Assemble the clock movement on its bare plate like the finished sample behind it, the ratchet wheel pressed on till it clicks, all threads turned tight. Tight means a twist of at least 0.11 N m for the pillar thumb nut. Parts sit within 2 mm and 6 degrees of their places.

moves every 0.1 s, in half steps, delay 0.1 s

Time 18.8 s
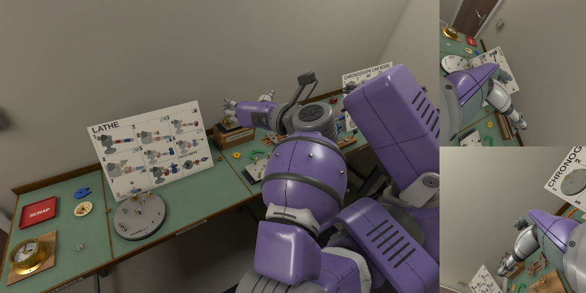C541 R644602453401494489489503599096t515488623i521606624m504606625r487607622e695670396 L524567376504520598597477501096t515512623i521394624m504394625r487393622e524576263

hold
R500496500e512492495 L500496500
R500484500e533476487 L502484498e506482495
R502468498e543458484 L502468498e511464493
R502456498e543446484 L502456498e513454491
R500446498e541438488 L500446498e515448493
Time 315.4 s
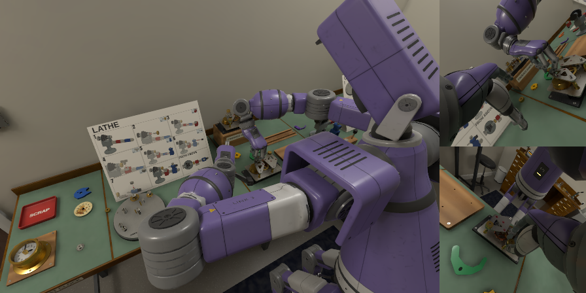C541 R543657414501600500552500414009t515535624i524559625m506558625r490540563e598599424 L512646394497589546492545411096t515512623i524395624m506394625r490460566e487581287

R504500500500612500500m500492496r500500497e607508554
R504500500500614502500
R502500500500610502500t502517494r500501497
R502500500500604502500e591484526
R502500500500602500500
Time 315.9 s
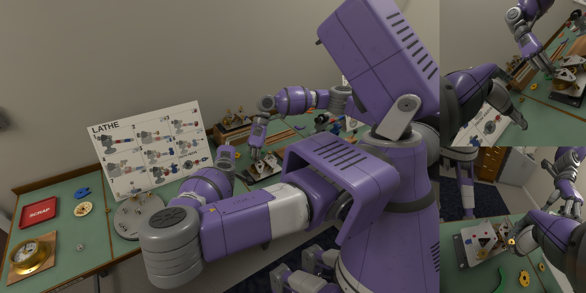C541 R544657414501600501454501411009t514535624i524559625m506558625r490541559e624601437 L512646394498589546492545411096t515512623i524395624m506394625r490460566e487581287

R502500500500592500500t503517494r500501498
R502500498500582502500
R502500498500576502500
R502500498500578502500e512504501
R502500498500578500500r500501500
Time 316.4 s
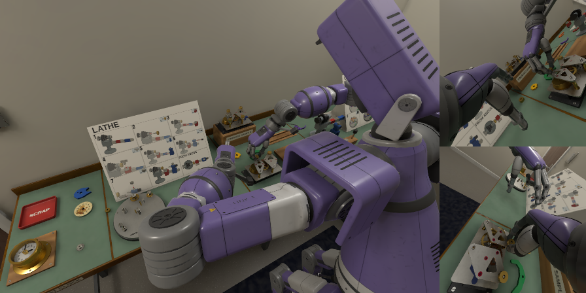C541 R544657414501600500403501475009t514535624i524559625m506558625r490542556e637593440 L512646394497589546492545411096t515512623i524395624m506394625r490460566e487581287

R502500498500586500500
R500500496502598500500
R498500496502608500500e434536482
R498500498502612500500
R498500498504612500500e405534467
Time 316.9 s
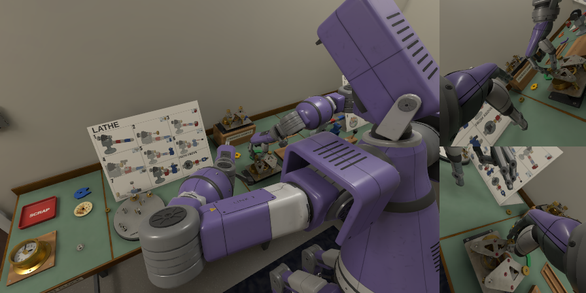C541 R544657414501600499417501556009t514535624i524559625m506559625r490543556e630602438 L512646394497589546491545411096t515512623i524395624m506394625r490460566e487581287

R498500498504612500500e400526459
R498498498502592500500t504516495i498490497e417504465
R498498498502546498500
R498498498502514498500
hold
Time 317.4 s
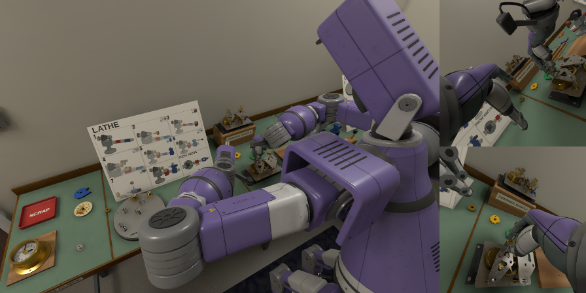C541 R544657414500600499485501599009t514535624i524559625m506558625r490543556e611606431 L512646394497589546492545411096t515512623i524395624m506394625r490460566e487581287

hold
Rt502509497i499495498m500495498e498488502
R498500500500488500500t500501500i500499500m500499500e505474510
R498500500500448500500t500499500i500501500m500501500e532458525
R500500500500410498500t500499500i500502500m500502500
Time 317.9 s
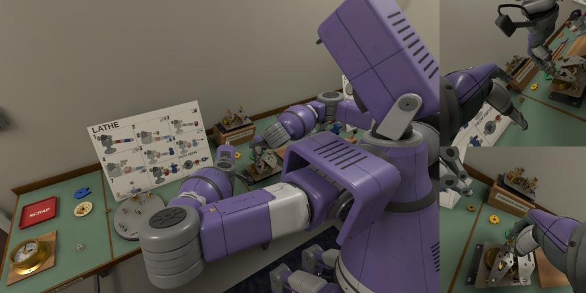C541 R544657414500600500483500599010t515534624i524559625m507559626r490543556e610604431 L512646394497589546492545411096t515512623i524395624m506394625r490460566e487581287

R500500500500392500500t500498500i500503500m500502500
R502500502500388500500t500498500i500503500m500502500
R502500502500386500500t500495500i500504500m500504499r500499503
R502502502498392500500r500499505e566464514
R502500502498406500500r500499505
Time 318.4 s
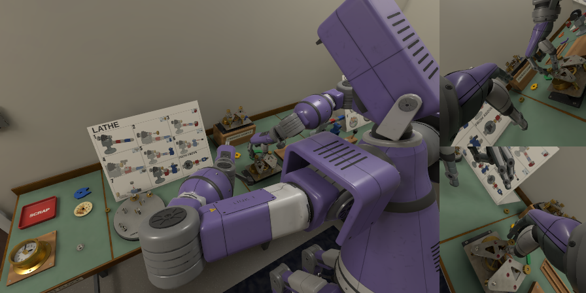C541 R544657413501600500410501544017t515531625i524563626m506563626r490543557e631596439 L512646394497589546492545411096t515512623i524395624m506394625r490460566e487581287

R500498502498420500500t500499500r500499506
R500500502498426500500t500501500i499500500r500499505
R498500504500430502500r500499504
R498500504500432502500
R498500502500430500500e486556495
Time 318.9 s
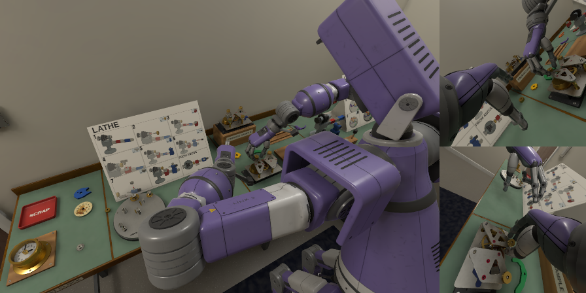C541 R544657414501600500404501470022t515528625i524565626m507565625r490541565e635588441 L512646394497589546492545411096t515512623i524395624m506394625r490460566e487582287

R498500500500418500500e471584489
R500502500500400500500
R500500500500392500500
R498500500500388498500
R498500500500388498500
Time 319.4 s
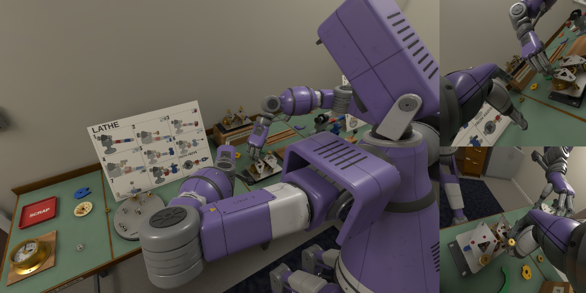C541 R544657414500600500456500410021t515529625i523565626m507565625r490540566e624602437 L512646394497589546492545411096t515512623i524395624m506394625r490460566e487581287

R498502498500388500500e391480452
R498500500502388500500
R500500500504388500500
R500500500504422498500
R500498502504464498500
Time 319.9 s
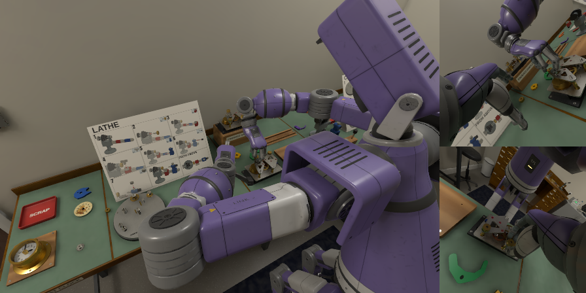C541 R543657414499600498554499416021t515529625i523565626m507565625r490540566e598599424 L512646394497589546492545411096t515512623i524395624m506394625r490460566e487582287

R500500504
hold
Rt500502500i500498500
Rt500506500i500494500m500496501
hold
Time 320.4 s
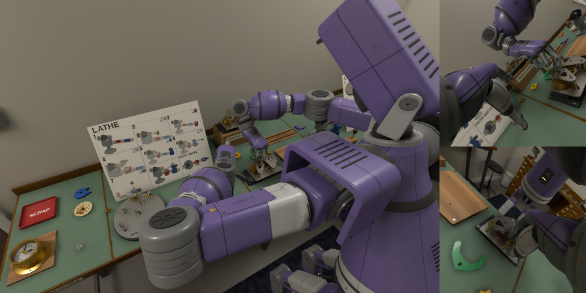C541 R543657414500600500567500426021t515529625i523565626m507565625r490540566e594599422 L512646394497589546492545411096t515512623i524395624m506394625r490460566e487582287

Rt500505500i500494500m500495500
Rt500501500i500499500m500494500
Rm500496499
Rt501507497i499495498
Rt501514495i499492497m499495497r500500497
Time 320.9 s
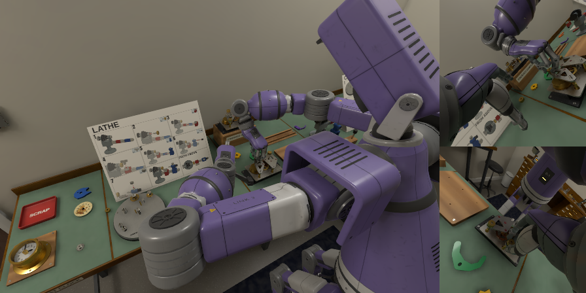C541 R543657414501600500567500426013t515533625i524561626m507560626r490540566e594598422 L512646394497589546492545411096t515512623i524395624m506394625r490460566e487582287

Ri499492497
R500500500500532500500r500500497e522498518
R500500500500578500500r500500497
R502500502500606502500t502513496i498492498e586508558
R502500500500612502500m500495498r500500497
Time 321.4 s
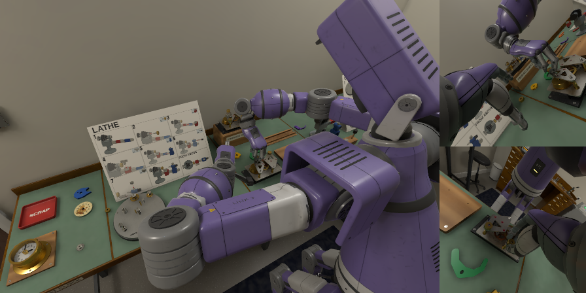C541 R543657414501600501545500411010t514535624i524559625m506559625r490541562e599599426 L512646394498589546492545411096t515512623i524395624m506394625r490460566e487581287

R502500500500610500500t502514495i498492497m500494497r500501497
R500500500498610500500t502516495i498491497m500493497e606504538
R500500500498612502500r500501497
R500500500500608502500t503517495m500493497r500501498e585470524
R500500500500598502500r500501498e562452518
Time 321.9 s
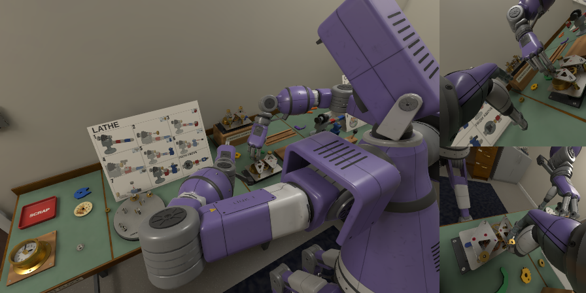C541 R544657414501600501447501415009t514535624i524558625m506560625r490542558e626600438 L512646394497589546491545411096t515512623i524395624m506394625r490460566e487582287

R498500500500580500500r500501499
R498500500500572500500e514450505
R500500500500570500500
R500502500498568502500
R500502500498568502500
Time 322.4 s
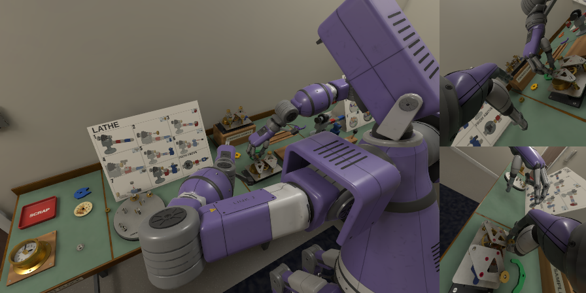C541 R544657414501600501403501476009t515536624i524559626m506560625r490543556e636588441 L512646394497589546491545411096t515512623i524395624m506394625r490460566e487581287

R498502500500574500500e486524497
R498500500502590498500
R498500500502604500500
R498500500500610502500e424534481
R498500500500614502500
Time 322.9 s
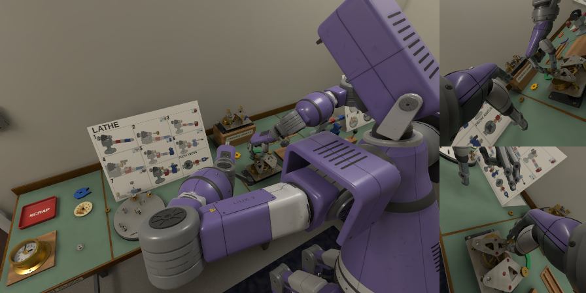C541 R544657413501600500414501550009t515536624i524559626m506560625r490543556e630595439 L512646394497589546492545411096t515512623i524395624m506394625r490460566e487581287

R498500502502612500500e404532463
R498500502502602498500e412518460
R498500500502564498500
hold
hold
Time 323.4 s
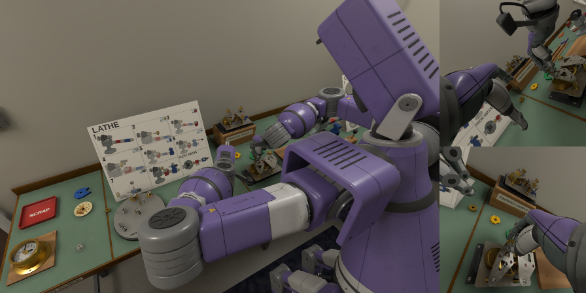C541 R544657413500600500485500599009t514535624i524558626m506560625r490543556e609601431 L512646394497589546492545411096t515512623i524395624m506394625r490460566e487581287

hold
R500500502500496500500t502512496i498493498m500495498
R500500502500488500500t501503499i500498499m500498499
R502500502500450500500t500499500i500501500m500501500e536478523
R502500502500412500500t500499500i500502500m500502500
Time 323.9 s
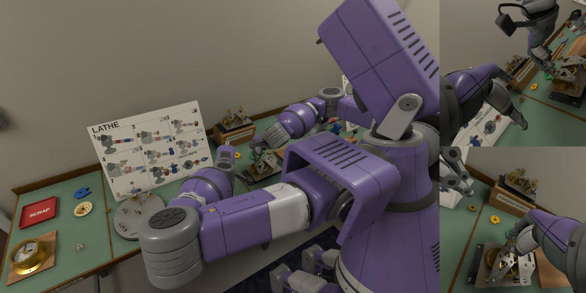C541 R544657413500600500482500598010t514535625i524558626m506560625r490543556e610601431 L512646394497589546492545411096t515512623i524395624m506394625r490460566e487582287

R502500502498392500500t499499500i500502500m500503500e590464538
R502500502498390500500t499499500i500502500m500503500
R502502500500386500500t499495500i500505500m500505500r500499502e584466522
R502502500500390500500t500495499m500502500r500499505
R500500502498408500500r500497506e535450507
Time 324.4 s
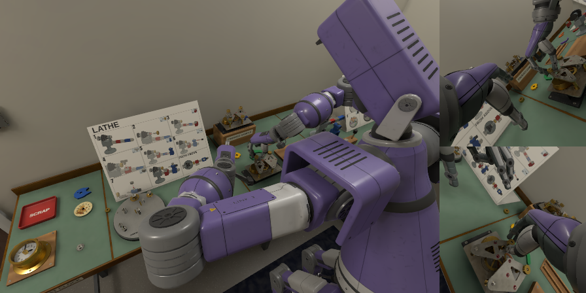C541 R544657414501600500410501544016t515532625i524562626m506564625r490543556e630592440 L512646394497589546492545411096t515512623i524395624m506394625r490460566e487581287

R500498502498424500500t500498500i500501500r500498506
R500498502498434500500t500501500r500499505
R498500502498436502500
R496498502498436502500r500500502
R498500500500438500500e496554500
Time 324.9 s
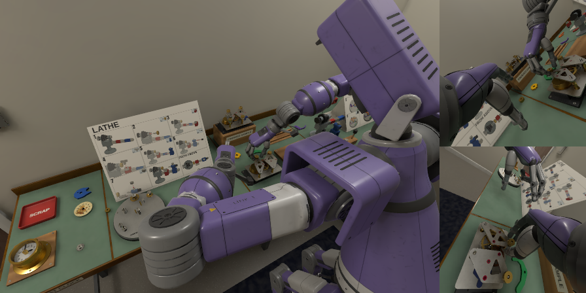C541 R544657414501600500403501474022t515528624i524565626m506565625r490540565e634582440 L512646394497589546492545411096t515512623i524395624m506394625r490460566e487581287

R500500500500436500500r500500501e494580497
R500502500500420500500
R500502500500402500500
R498502500500392500500
R498500500500390500500
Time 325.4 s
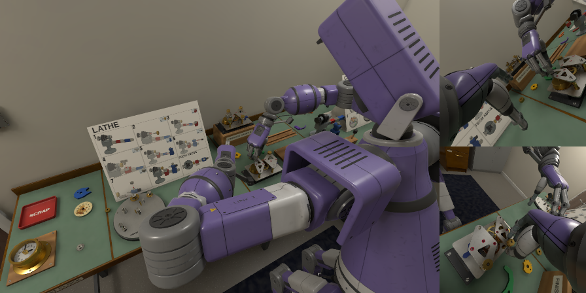C541 R544657414500600500443500418021t515529624i524565626m506565625r490540566e627597438 L512646394497589546491545411096t515512623i524395624m506394625r490460566e487581287

R498500500500388500500
R498500500502388500500e393490450
R498502500502390498500
R498500500504394498500
R500500500504430500500
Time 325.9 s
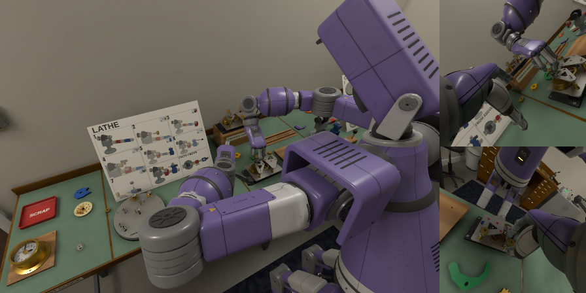C541 R543657414500600498541499409021t515529624i524565626m506565625r490540566e600599426 L512646394497589546492545411096t515512623i524395624m506394625r490460566e487581287

R500500502504472500500
hold
hold
hold
hold
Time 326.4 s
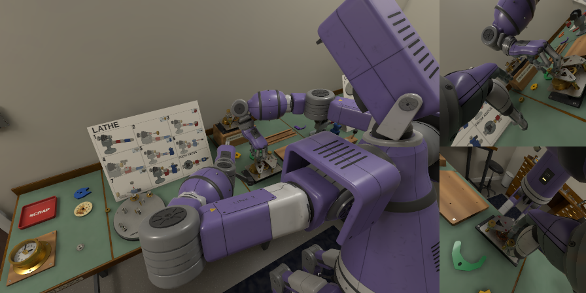C541 R543657414500600500567500426021t515529624i524565626m506565625r490540566e594598422 L512646394497589546492545411096t515512623i524395624m506394625r490460566e487581287

Rt500504500i500494500m500495500
hold
Rt500504500i500493499m500495500
R500500500t500504500i499493499m500495500
Rt500504500i499498499m500495500
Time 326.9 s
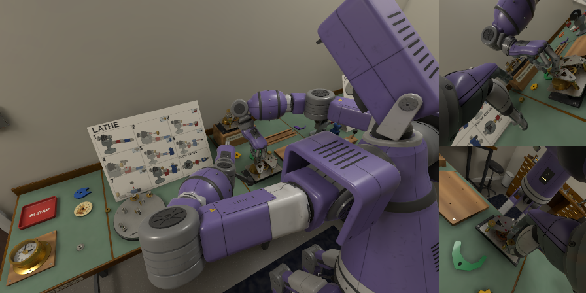C541 R543657414500600500567500426013t515532624i524560626m506561625r490540566e594598422 L512646394497589546492545411096t515512623i524395624m506394625r490460566e487581287

Rt500502499i499498499m500499499
Rt501508497i499495498m500497497r500500498
Rt502514495i498491497m500494496r500500497
R500500500500520500500t501511497i499492498m500494498e511496511
R500500500500564500500r500500497
